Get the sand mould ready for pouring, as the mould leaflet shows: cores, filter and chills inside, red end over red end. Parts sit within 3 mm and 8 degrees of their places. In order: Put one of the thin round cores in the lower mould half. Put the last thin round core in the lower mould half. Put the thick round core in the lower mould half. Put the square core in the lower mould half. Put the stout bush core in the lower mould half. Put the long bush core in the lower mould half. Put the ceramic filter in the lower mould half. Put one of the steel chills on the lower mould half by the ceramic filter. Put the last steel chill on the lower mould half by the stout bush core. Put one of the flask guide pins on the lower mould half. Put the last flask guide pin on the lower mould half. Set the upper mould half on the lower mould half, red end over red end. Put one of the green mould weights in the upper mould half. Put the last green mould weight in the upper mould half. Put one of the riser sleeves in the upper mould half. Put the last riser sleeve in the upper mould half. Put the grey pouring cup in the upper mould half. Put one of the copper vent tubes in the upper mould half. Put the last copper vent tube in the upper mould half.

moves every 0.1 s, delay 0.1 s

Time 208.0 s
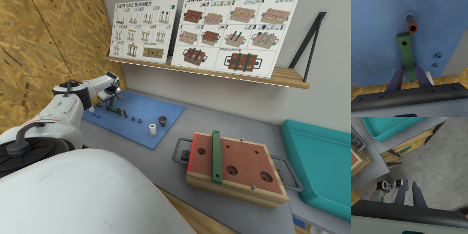C538 R600573221500600501551501414020e608524148 L380615424452585523457500410039e418547334 E545538

hold
L500500500
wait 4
L500490500
L501477499
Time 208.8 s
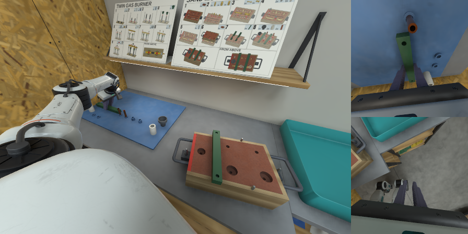C538 R600573221500600501551501414020e608524148 L380615424452585523457500410028e417547334 E545538

L502460497501499500500
L507447494501497500500
L516447490500495500500
L525455485500493501500
